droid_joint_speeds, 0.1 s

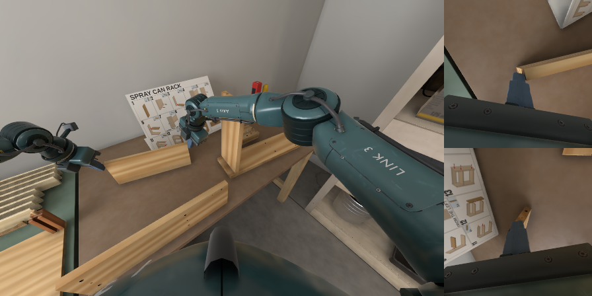R joints 95 -10 -113 49 -71 55 -80, 579 131 114, 22 28 -93, -65 -67 -36, 0. L joints 78 84 -86 106 -98 61 -160, 458 432 113, 36 -6 -93, -6 -100 4, 0. Torso joints 362. Base. Head 0 42. Camera 112 -1 516, 74 0 -67, 0 -100 0

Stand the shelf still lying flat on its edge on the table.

[-0.01, -0.01, 0.00, -0.02, 0.00, 0.00, -0.01, 1.00, 0.00, 0.00, 0.00, -0.01, 0.00, 0.00, 0.00, 1.00, 0.000, 0.000, 0.000, 0.00, 0.00, 0.00]
